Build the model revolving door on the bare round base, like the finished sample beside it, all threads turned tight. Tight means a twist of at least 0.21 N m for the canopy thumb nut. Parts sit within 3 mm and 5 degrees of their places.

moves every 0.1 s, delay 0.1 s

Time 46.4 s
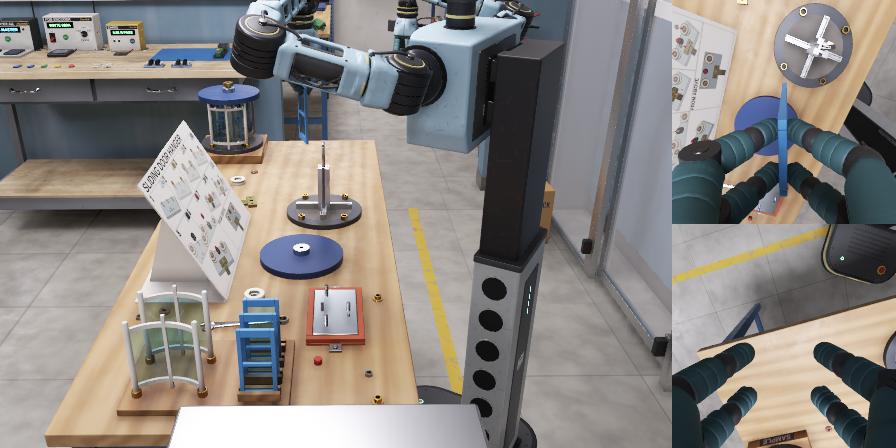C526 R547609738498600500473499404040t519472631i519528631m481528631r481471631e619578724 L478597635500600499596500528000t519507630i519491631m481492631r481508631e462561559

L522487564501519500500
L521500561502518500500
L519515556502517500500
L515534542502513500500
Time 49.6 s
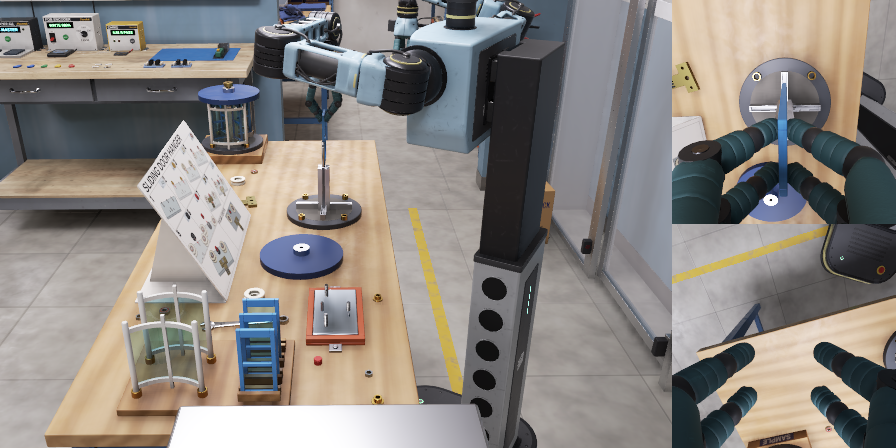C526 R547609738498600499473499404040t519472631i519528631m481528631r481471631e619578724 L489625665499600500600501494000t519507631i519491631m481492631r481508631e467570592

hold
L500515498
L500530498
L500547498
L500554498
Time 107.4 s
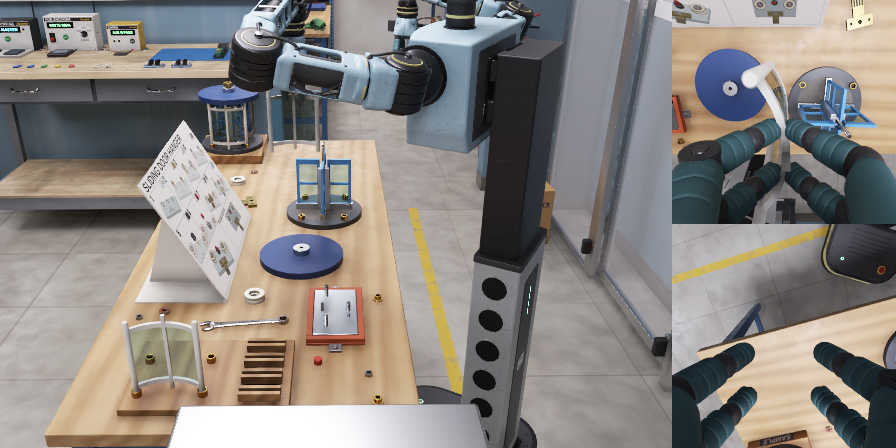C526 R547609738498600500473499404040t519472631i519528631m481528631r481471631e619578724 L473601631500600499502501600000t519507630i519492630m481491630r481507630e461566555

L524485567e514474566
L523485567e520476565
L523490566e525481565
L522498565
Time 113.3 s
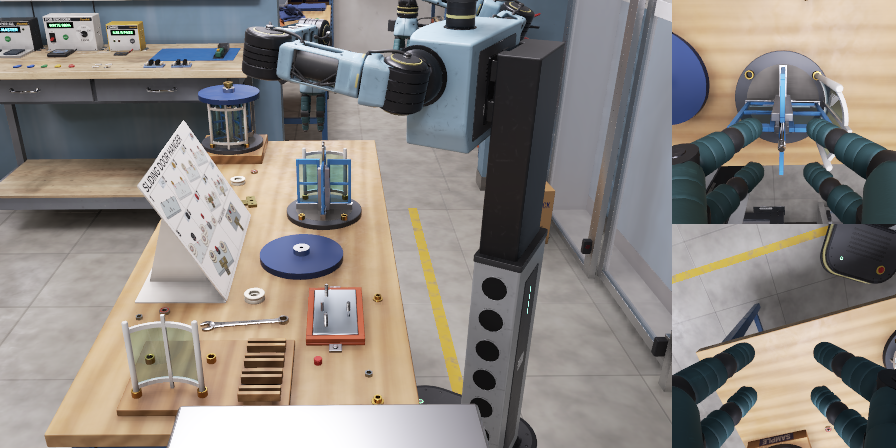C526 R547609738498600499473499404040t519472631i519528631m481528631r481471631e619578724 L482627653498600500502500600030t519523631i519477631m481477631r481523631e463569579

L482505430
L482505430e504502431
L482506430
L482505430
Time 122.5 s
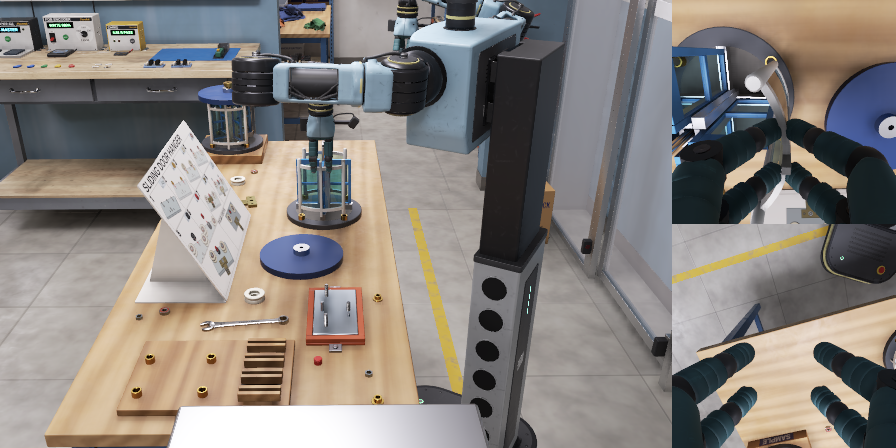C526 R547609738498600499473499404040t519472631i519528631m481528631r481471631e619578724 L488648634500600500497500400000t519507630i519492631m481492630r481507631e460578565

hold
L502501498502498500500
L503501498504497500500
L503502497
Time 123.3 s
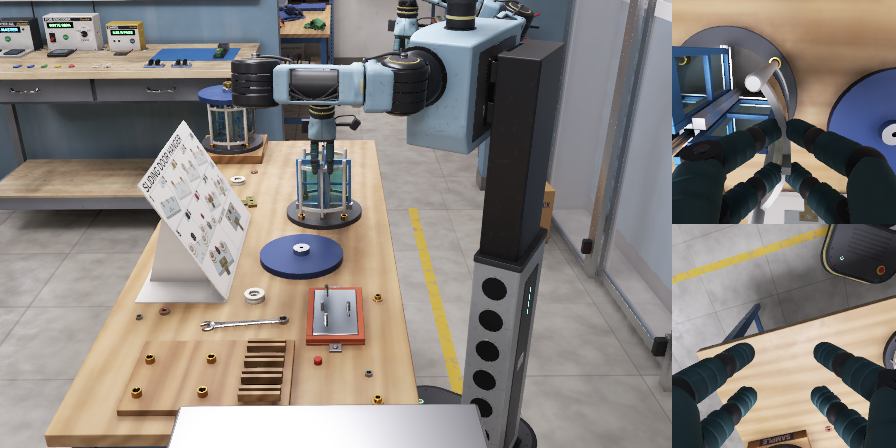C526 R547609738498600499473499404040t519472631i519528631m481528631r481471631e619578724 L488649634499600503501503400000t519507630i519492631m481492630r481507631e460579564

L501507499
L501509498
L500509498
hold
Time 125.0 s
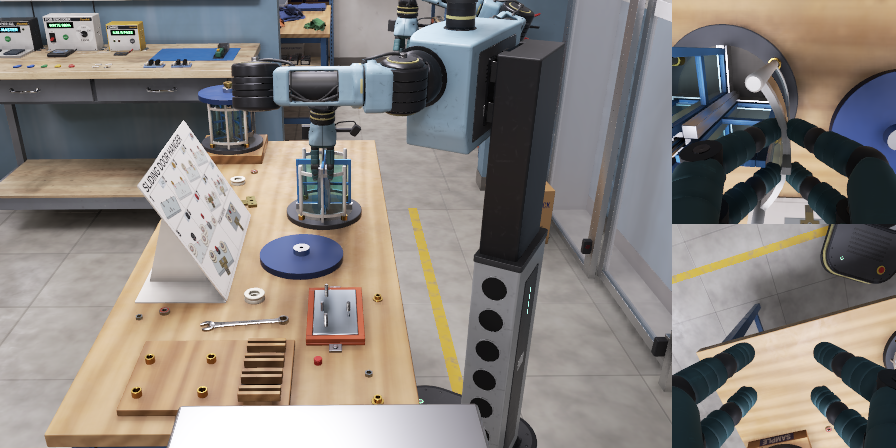C526 R547609738498600499473499404040t519472631i519528631m481528631r481471631e619578724 L488653634499600503501503400001t519508630i519492631m481491630r481508631e460581564

L500485499t500510500i500489499m500490499r500512499
L498471498500499500500t500523501i500476499m500476500r500525499
L491456494500494500500t500519501i500480500m500480501r500521500
L482451489500487500500i500487500m500487500r500513500
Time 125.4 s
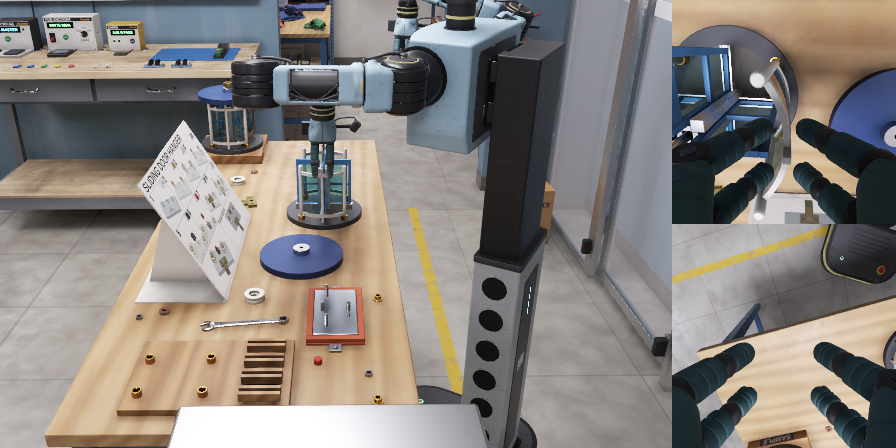C526 R547609738498600499473499404040t519472631i519528631m481528631r481471631e619578724 L488649634499600503501503400023t519520630i519481631m481481630r481519631e460579564

L466462481500477500500m500495500
L453481475500469500500
L448507473500467500500
L452528475500469500500e504509473
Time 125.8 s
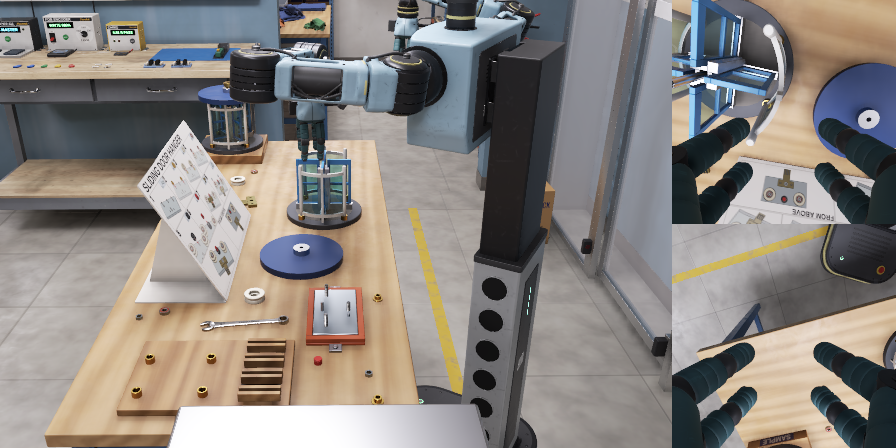C526 R547609738498600499473499404040t519472631i519528631m481528631r481471631e619578724 L479636630498600503522503403047t519532631i519468631m481468631r481532631e460574555

L463545481500476500500
L475554486500482500500
L486551492
L494542495500495501500
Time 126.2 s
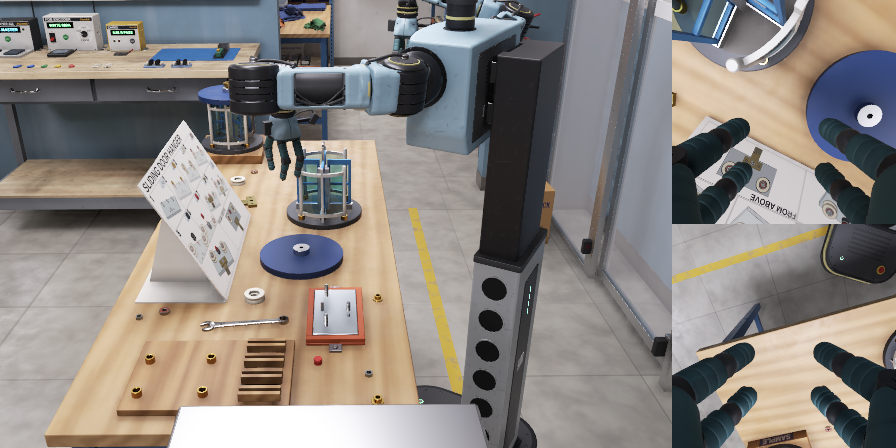C526 R547609738498600499473499404040t519472631i519528631m481528631r481471631e619578724 L465647624498600502551503414047t519532631i519468631m481468631r481532631e461578547

L499526497
hold
hold
hold
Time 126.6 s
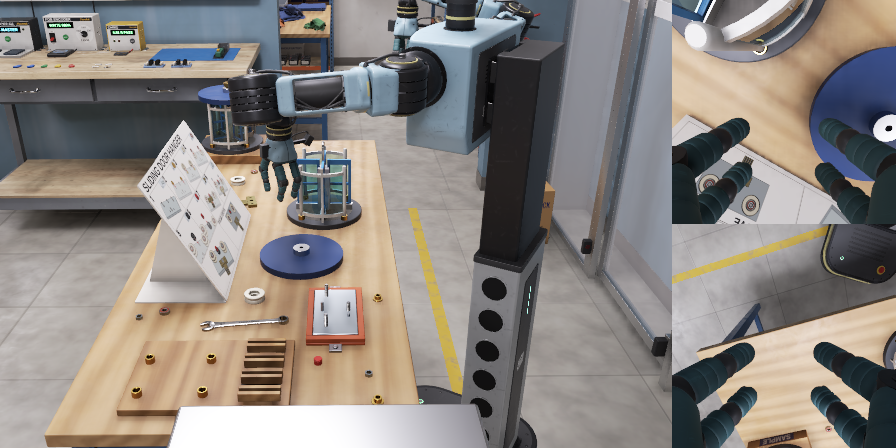C526 R547609738498600499473499404040t519472631i519528631m481528631r481471631e619578724 L463658623498600502555503416047t519532631i519468631m481468631r481532631e461583548

hold
B500499501
L500500499 B500496506
B501491516
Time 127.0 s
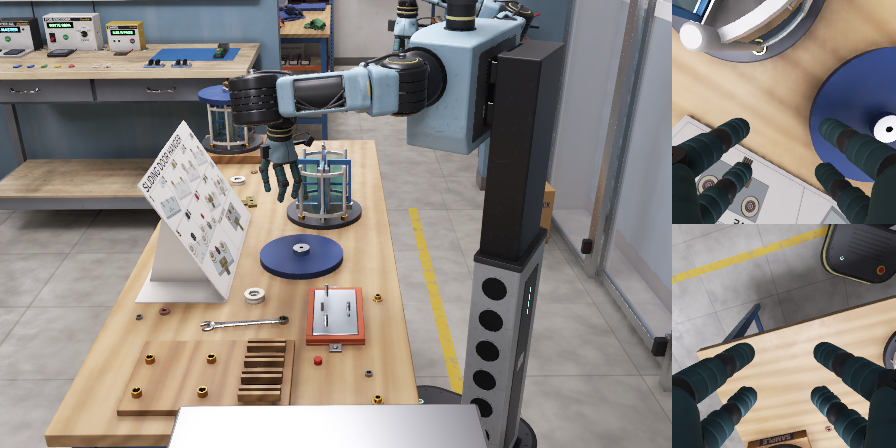C526 R547609738498600499474499404040t519472631i519528631m481528631r481471631e619578725 L463659623498600502555503416047t519532631i519468631m481468631r481532631e461583548

B503485528
B505478540
B507472550
B508466559
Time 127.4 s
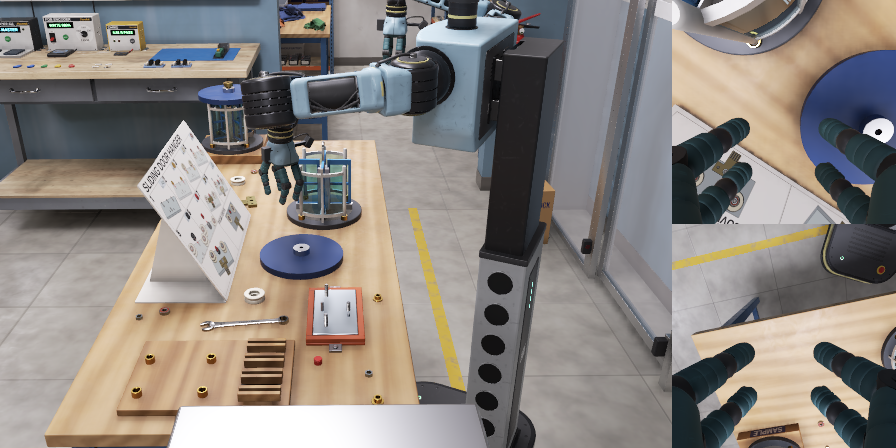C526 R537609741498600499482499402040t519472631i519528631m481528631r481471631e612578733 L464659619497600502562503421047t519532631i519468631m481468631r481532631e467583545

B509462567
B510459574
B512457579
B513455582
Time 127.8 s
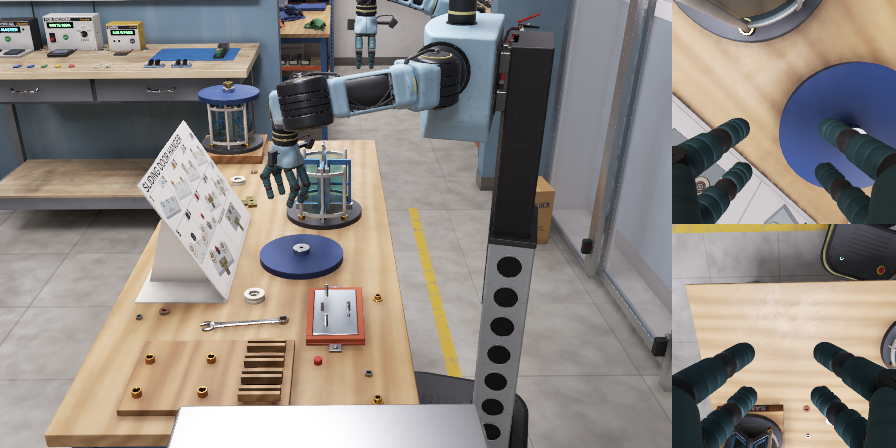C526 R515609748498600499502499400040t519472631i519528631m481528631r481471631e591578753 L467659614497600501576503435047t519532631i519468631m481468631r481532631e484583542

B513454583
B512454583
B511455580
B511458576
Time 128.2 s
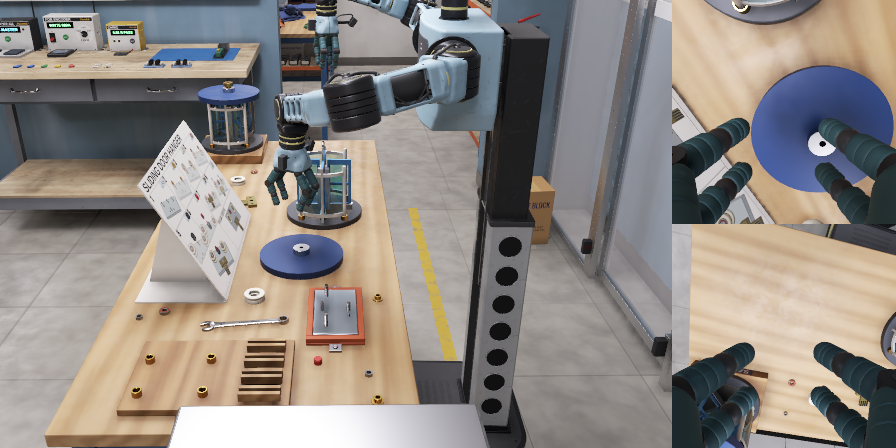C526 R486609749499600498525499403040t519472631i519528631m481528631r481471631e560578772 L472659608497600500589503455047t519532631i519468631m481468631r481532631e505583541

B510461570
B509465564
B507470555
B506476544
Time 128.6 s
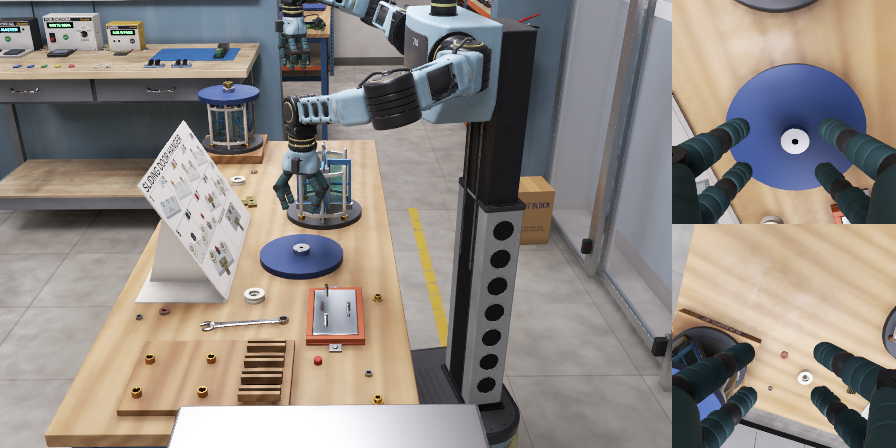C526 R464609745499600498544499410040t519472631i519528631m481528631r481471631e530578782 L477659603497600500596503473047t519532631i519468631m481468631r481532631e523583545

B504482533
B502488522
hold
hold
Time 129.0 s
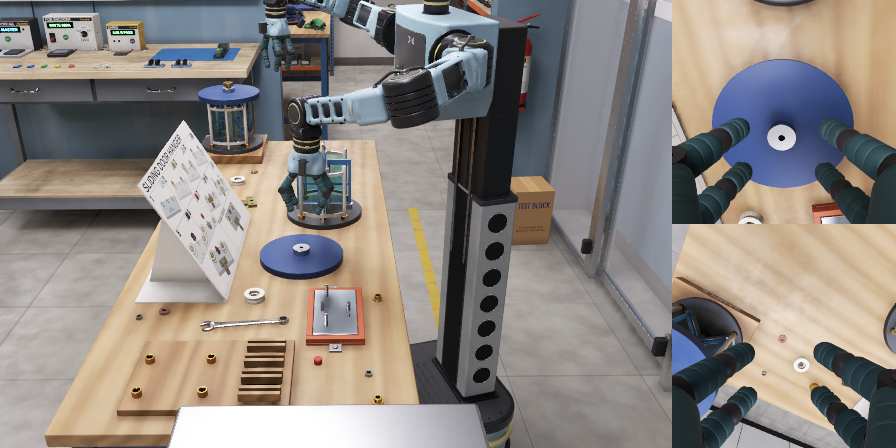C526 R454609742499600498551499414040t519472631i519528631m481528631r481471631e514578784 L480659601497600500598503481047t519532631i519468631m481468631r481532631e532583548

hold
hold
hold
hold
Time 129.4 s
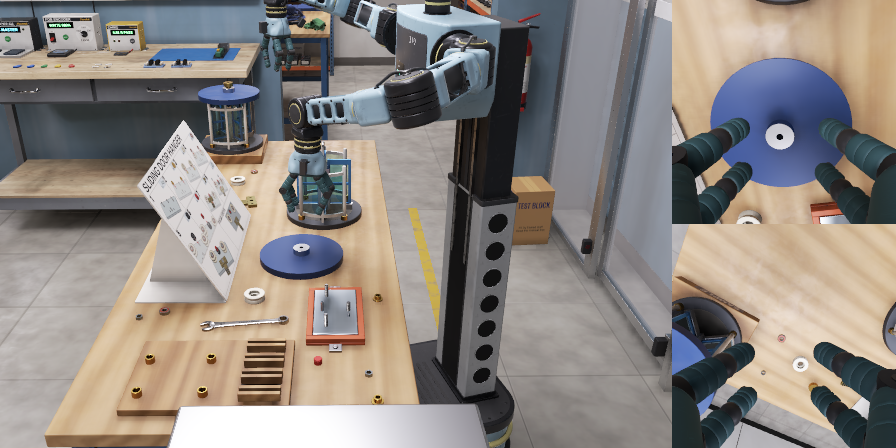C526 R454609741499600498551499414040t519472631i519528631m481528631r481471631e514578784 L480659601497600500598503481047t519532631i519468631m481468631r481532631e532583548

hold
hold
hold
L498506491500495500500
L495514483500490500500
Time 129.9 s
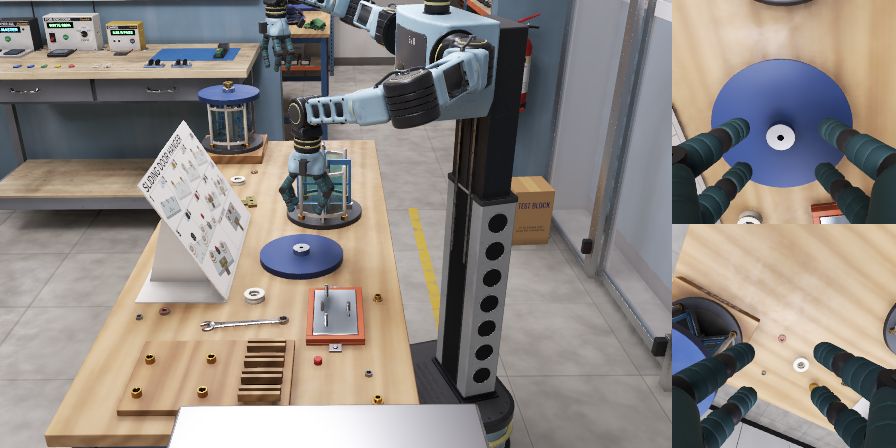C526 R454609742499600498551499414040t519472631i519528631m481528631r481471631e514578784 L480659601497600500598503481047t519532631i519468631m481468631r481532631e532583548

L492528476500486499500
L491538475501486499500
L494540482501490498500
L497535490
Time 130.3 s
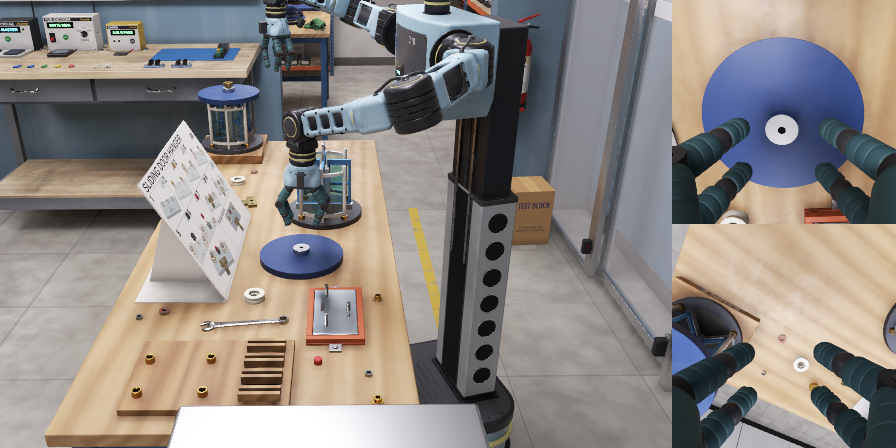C526 R454609742499600498551499414040t519472631i519528631m481528631r481471631e514578784 L477666595498600499600502494047t519532631i519468631m481468631r481532631e533586548

L500522496500498499500
L501511499
hold
hold
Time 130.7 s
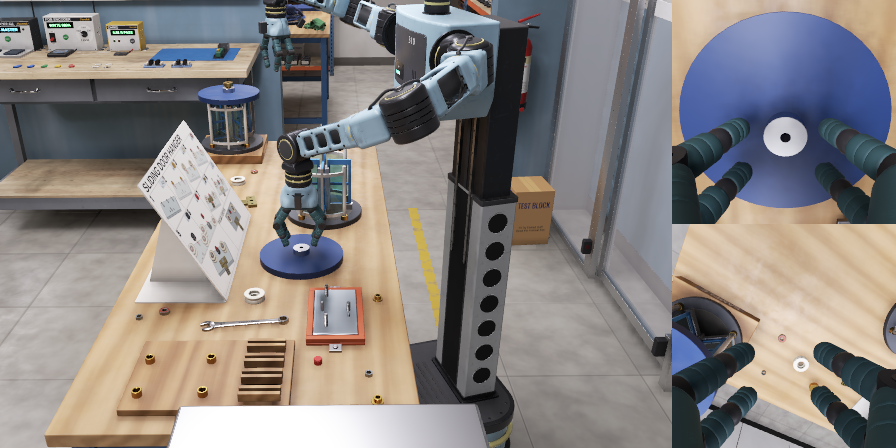C526 R454609742499600498551499414040t519472631i519528631m481528631r481471631e514578784 L476675593500600500600500499047t519532631i519468631m481468631r481532631e531590549

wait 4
L501499499
hold
hold
L501506500t500495500i500505500m500505500r500495500
L500512500
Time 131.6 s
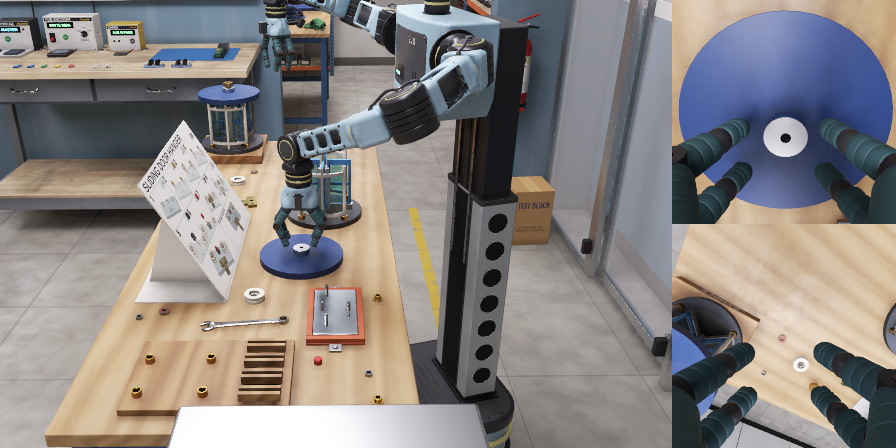C526 R454609742499600498551499414040t519472631i519528631m481528631r481471631e514578784 L476675593500600500600500499047t519532631i519468631m481468631r481532631e532590549

L501517500t500495500r500495500
L501516499t500495500i500505500m500505500r500495500
Lt500495500i500505500m500505500r500495500
L501505499t500495500m500505500r500495500
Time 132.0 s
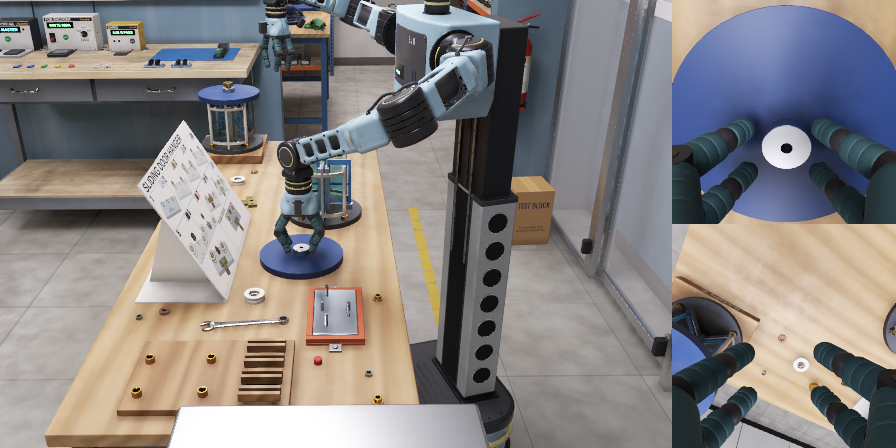C526 R454609742499600498551499414040t519472631i519528631m481528631r481471631e514578784 L476680593500600500600500499037t519526631i519473631m481473631r481527631e531592550

Lt500495500i500505500m500505500r500495500
Lt500495500i500504500m500505500r500495500
Lt500498500i500504500m500505500r500495500
Lt500501500i500504500m500505500r500495500
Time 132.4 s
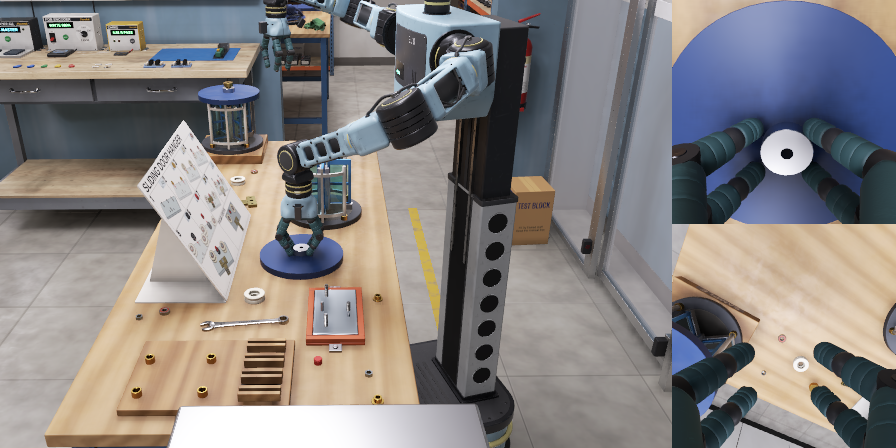C526 R454609742499600498551499414040t519472631i519528631m481528631r481471631e514578784 L476681593500600500600500499025t519520631i519479631m481479631r481521631e530593551

Li500504500m500505500r500495500
Li500504500m500505500r500500499
Li500504500m500505500r500501500
Lt500495499i500507498m500507498r500492498
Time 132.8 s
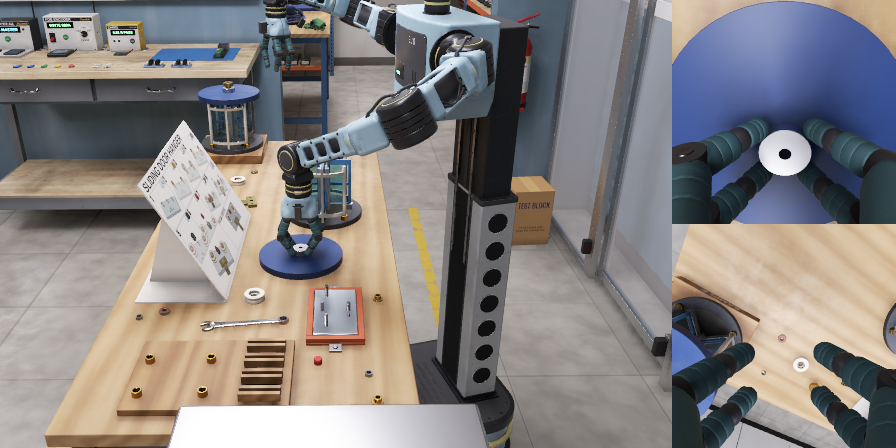C526 R454609742499600498551499414040t519472631i519528631m481528631r481471631e514578784 L476681592500600500600500499022t519521631i519482631m481484631r481518631e530593551

Lt500485494i500521490m500520490r500476490
L502497500t500477490i500531483m500530482r500465482
L501485500i500531482m500529482r500467481
L501468500t499479490i500534479m500530481r500467480
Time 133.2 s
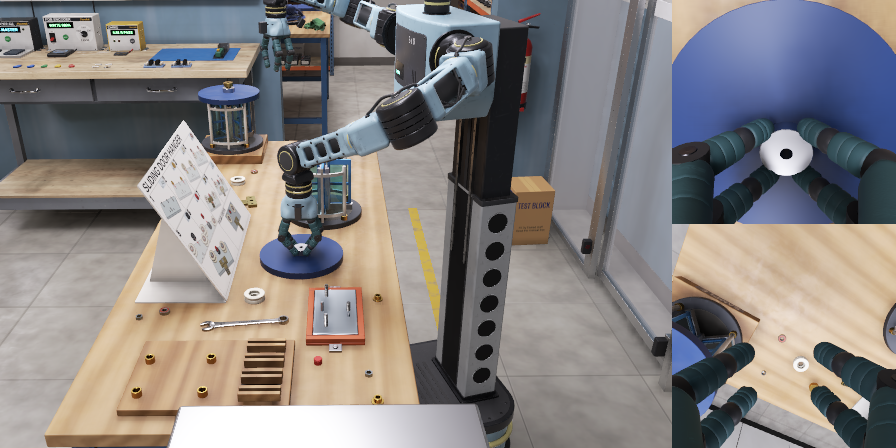C526 R454609742499600498551499414040t519472631i519528631m481528631r481471631e514578784 L476681593500600500600500499014t520516629i519485630m481490629r481513630e530593551

L501451500t498479490i500535477m500529481r500469480
L501438501
L502433502i500534479e507471493
L502431506
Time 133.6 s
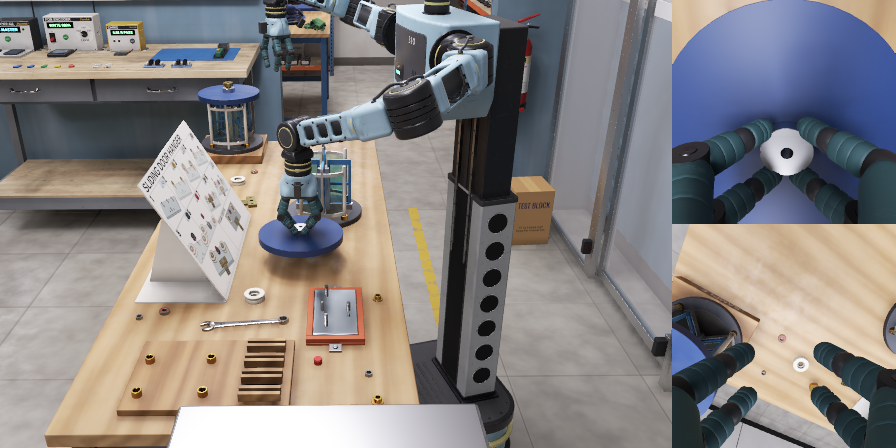C526 R454609742499600498551499414040t519472631i519528631m481528631r481471631e514578784 L476666593499600500600501499014t520516629i519486630m481491629r481512630e533587548

L503433514
L505436523
L507442534
L509449543i500534478m500527482
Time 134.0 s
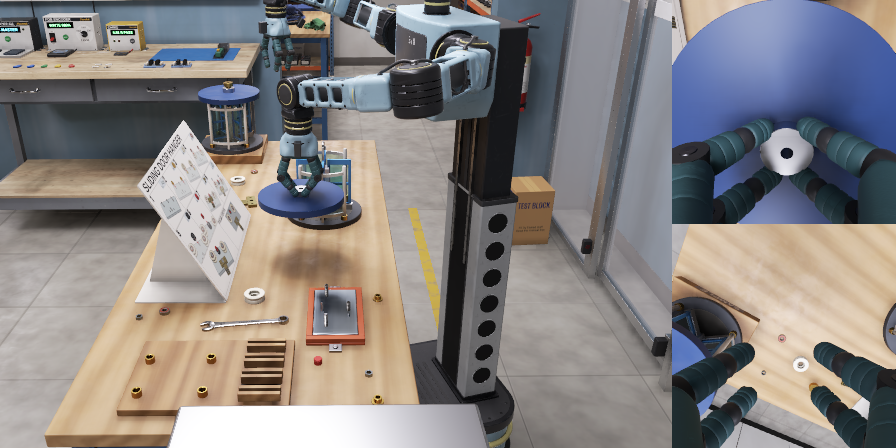C526 R454609742499600498551499414040t519472631i519528631m481528631r481471631e514578784 L477644597499600500600501499014t520516629i519485630m481491629r481511629e534578547

L510458552
L511465558
L512471562501499499500e467483529
L512473563e466482534
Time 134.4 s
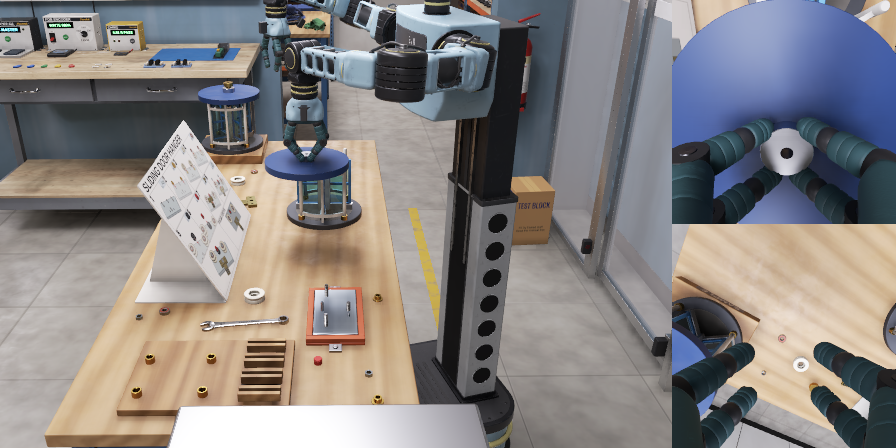C526 R454609742499600498551499414040t519472631i519528631m481528631r481471631e514578784 L480630614499600499600501499014t520516629i519486630m481491629r481511629e527572552

L512475563
L513475563
L513476563
L513480561
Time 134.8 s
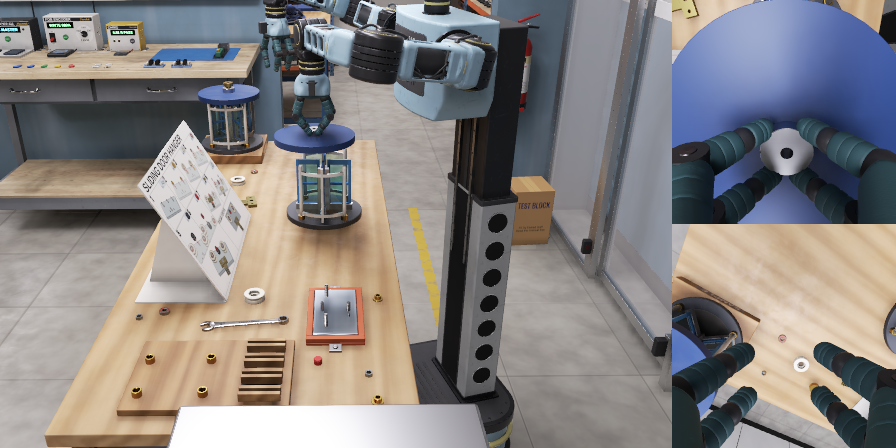C526 R454609742499600498551499414040t519472631i519528631m481528631r481471631e514578784 L484622635500600500600500500014t520516629i519486630m481491629r481511629e517567564

L511498555i501534478m501527483r501470481
L509516545
L506529528
L504530514
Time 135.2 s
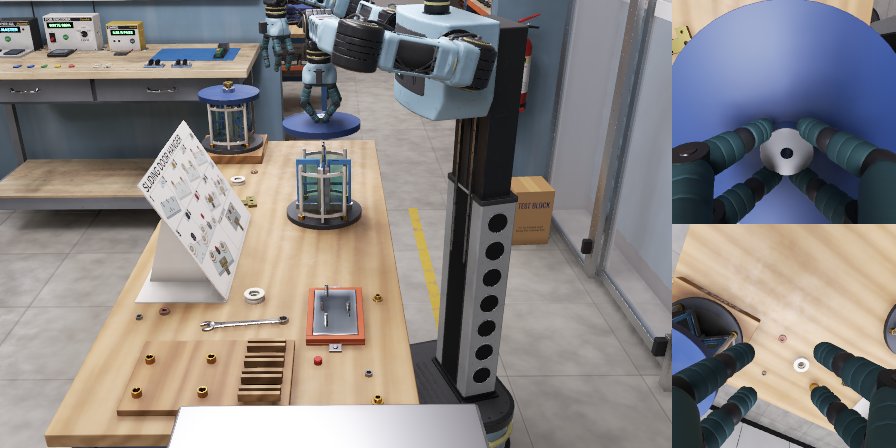C526 R454609742499600498551499414040t519472631i519528631m481528631r481471631e514578784 L487622653500600499600500500014t520516629i519485630m481491629r481511629e508565578

L503521504i501534477m501527483r501470480
L503511500i501534477m501527483r501470480
L502503499500500501500i501534477m501526483r501470480
Li501534478m501526484r501470481
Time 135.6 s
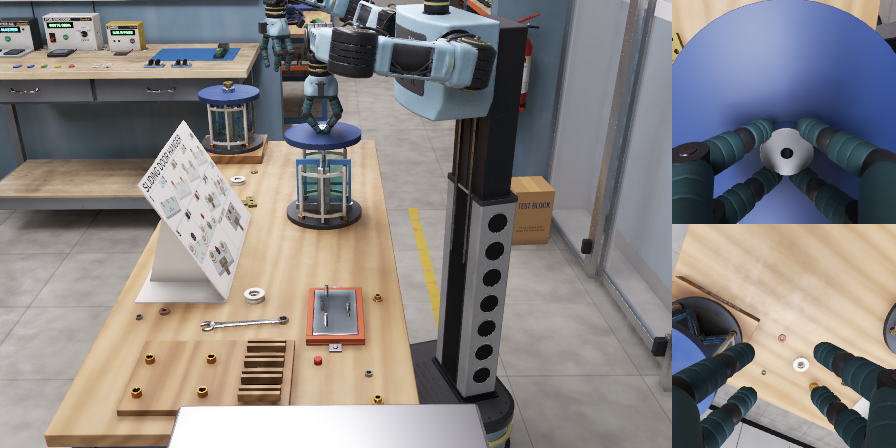C526 R454609742499600498551499414040t519472631i519528631m481528631r481471631e514578784 L488630655500600500600500500014t520516629i519486630m481491629r481511629e506568581

Li501534478m502526484r501470481
Li501534478m502526484r502470481
L501499498501500500500i502534477m502526483r502470480
L501500497502499500500i502534477m502526483r502470480
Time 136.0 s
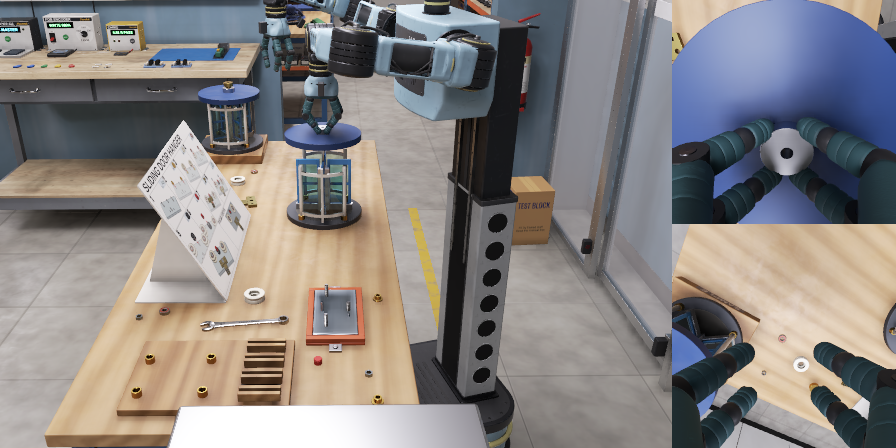C526 R454609742499600498551499414040t519472631i519528631m481528631r481471631e514578784 L488630655500600500600500500014t520516629i519486630m481491629r481511629e506568581

L501501496i502534478m502526484r502470481
L501501497t497479489i502534477m502526484r502470481
L501505499501500500500i502534477m502526484r502470481
L501511500i502534477m502526484r502470481e499503501
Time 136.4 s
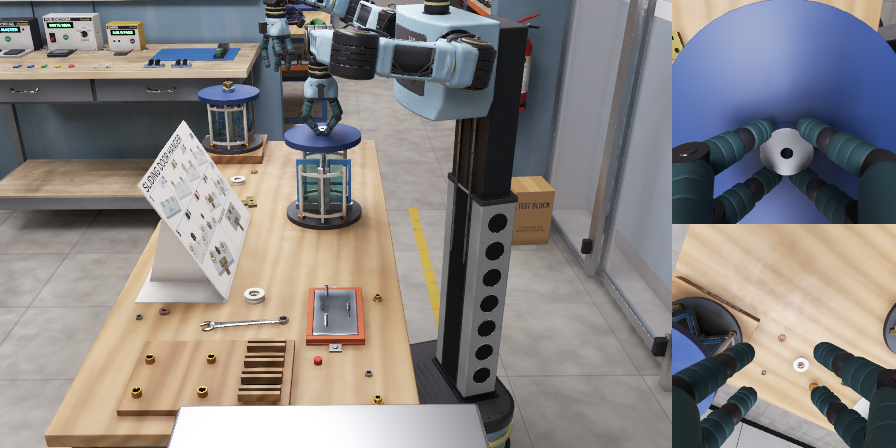C526 R454609742499600498551499414040t519472631i519528631m481528631r481471631e514578784 L488630654500600501600500501014t520516629i519486630m481491629r481511629e507569580

L501517500i502535477m502526484r502470481e499505500
L502520499i502535477m502526484r502470481
L502521499i502535477m502526484r502470481
L501521499i502535477m502526484r502470481
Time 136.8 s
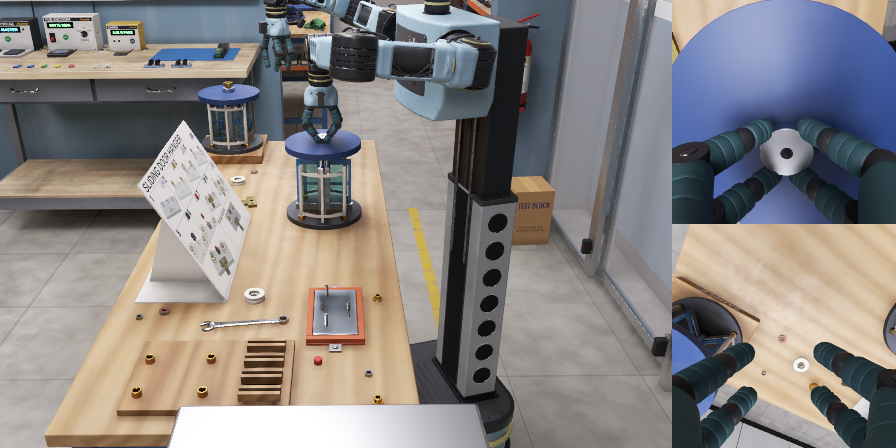C526 R454609742499600498551499414040t519472631i519528631m481528631r481471631e514578784 L488636655500600502600500501014t520516629i519486630m481491629r481511629e506570580

L501516499i502535477m502526484r502470481
L501510499i502535477m502526484r502470481
Li502535477m502526484r502470481
Li502535477m502526484r502470481
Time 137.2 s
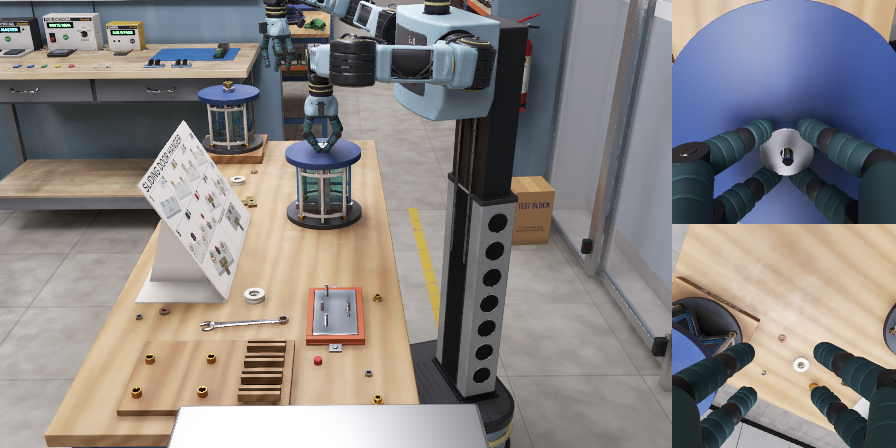C526 R454609742499600498551499414040t519472631i519528631m481528631r481471631e514578784 L488642655500600502600500501014t520516629i519486630m481491629r481511629e506573580

Li502535477m502526484r502470481
Li502535477m502526484r502470481
R501500498500498500500t500497500i500503500m500503500r500498500 Lt499483493i502528484m502520489r502476487
R498501495500491500500 Lt499494498i501510496m501507497r501492497
R494504491500481500500r500498500 Lt500501500i500499500m500499500r500501500
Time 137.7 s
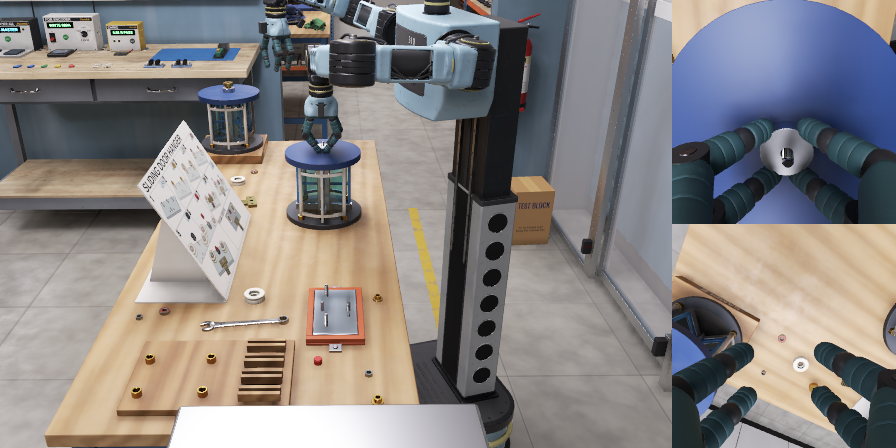C526 R454609742499600498552499415042t519471631i519529631m481529631r481471631e514578784 L488642654500600502600500501015t520516629i519485630m481491629r481512630e506573580

R490510486500469500500 L502498499t500503500i500497500m500497500r500503500
R487515482500460500500 L502495499t499505500i500496500m500496500r500504500
R486519479500455500500 L502484496500499500500t499518501i500482500m500476501r500521500
R485520479500453501500 L504473490500497500500t499522501i500478500m500470501r500527500
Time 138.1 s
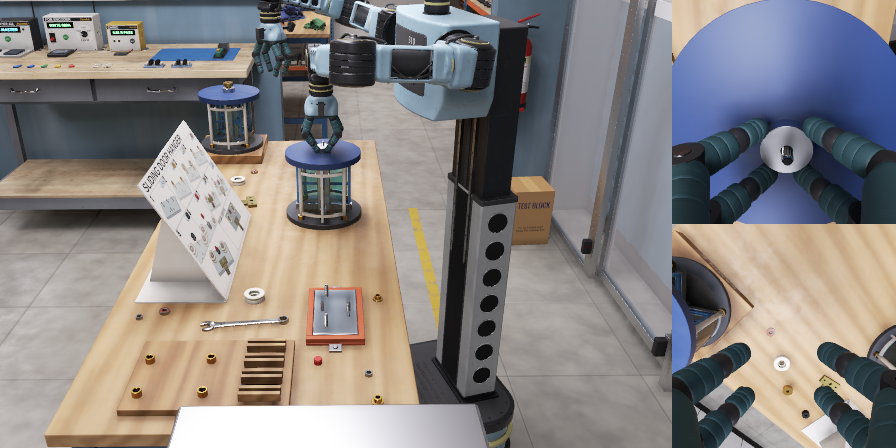C526 R450613737500600498579498438045t519469631i519531631m481531631r481470631e510578783 L488641654500600502600500501025t520522630i519481630m481487629r481516630e506573580

R485520479500453501500 L508470471500491500500t499516500i500484500m500479501r500522500
R485520479500453501500 L512474453500484500500t499503500i500493500m500491500r500509500
R485520478500453501500 L516480438500480500500i500499500m500499500r500500501
R485520477500453501500 L517483432500478500500m500501500
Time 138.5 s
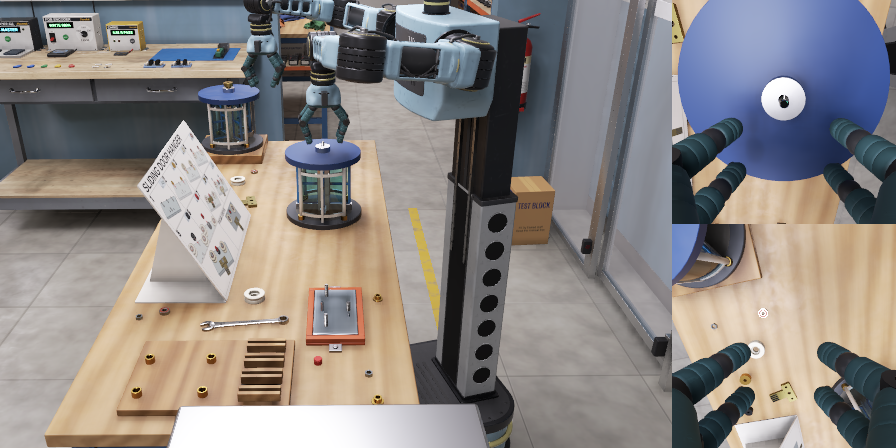C526 R444620731502600498599498488046t519469631i519531631m481531631r481470631e503578779 L489632645499600502599500512059t519539631i519463631m481463631r481538631e510569572

R485520478500453501500e479500485 L518484430500477500500t500498500e552495447
R485520479500453501500 L518484430499477499500r500499500e556495453
R485520480500453501500 L518484431499477499500
R485520480500453501500 L518485432499477499500
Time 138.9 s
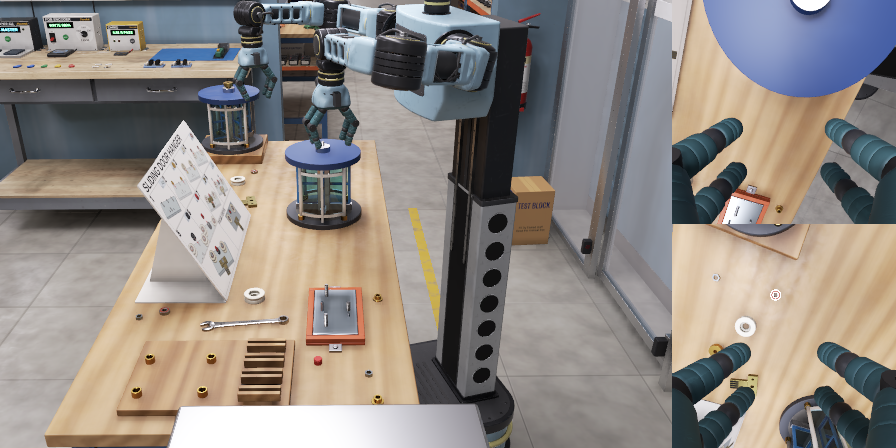C526 R439627724502600499591498541046t519469631i519531631m481531631r481470631e496579775 L494626622498600503593501537056t519536631i519463631m481464631r481536631e526567554

R485520479500453501500 L517485431499477499500
R485520478500453501500 L517484431499477499500
R485520478500453500500 L517484430499477499500
R484520479500453501500 L518484431499477499500
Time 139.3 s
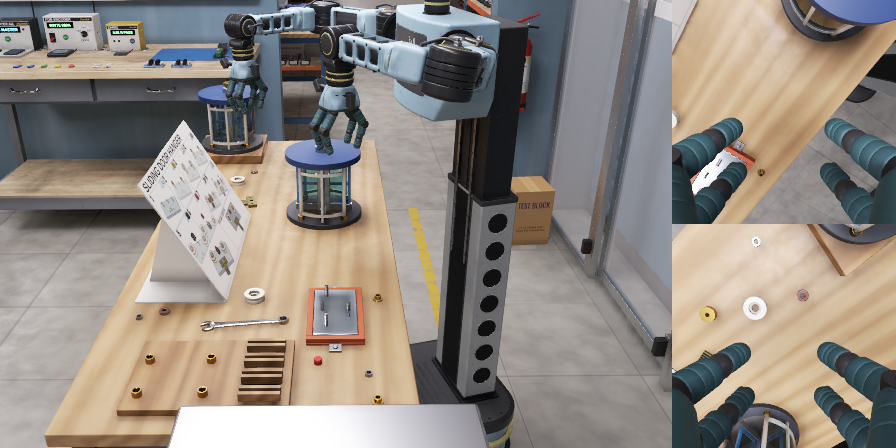C526 R433634717503600500557498582046t519469631i519531631m481531631r481470631e489580769 L499621599498600502580500560056t519536631i519463631m481464631r481536631e548569542

R484520480499453501500 L518485431499477499500
R485520480499453501500e483505478 L518485431499476499500
R485520480500453501500e484503478 L518484431499476500500
R484520480500453501500 L518484431499477500500
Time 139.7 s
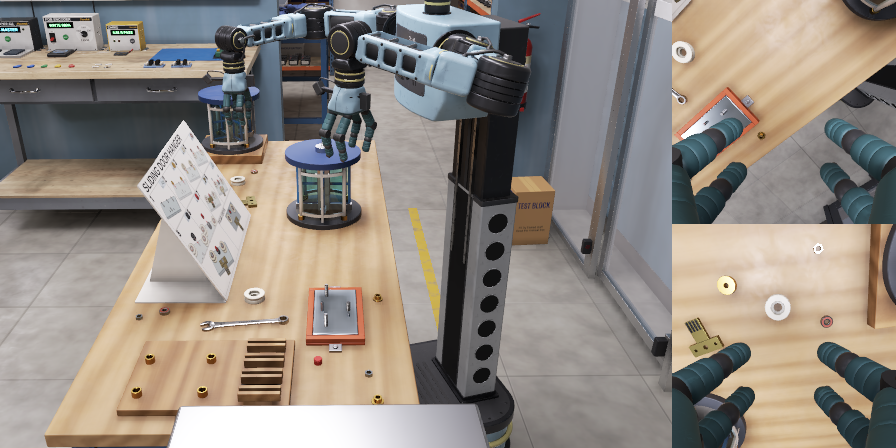C526 R427641710503600501506499600046t519469631i519531631m481531631r481470631e483583762 L504616576498600502562500579056t519536631i519463631m481464631r481536631e568574538

R484521480500453501500 L517485432499477499500
R484521480500453501500 L516485434499478499500
R484525480500452500500 L514487444499481499500
R484528480499453500500 L512490456499485499500
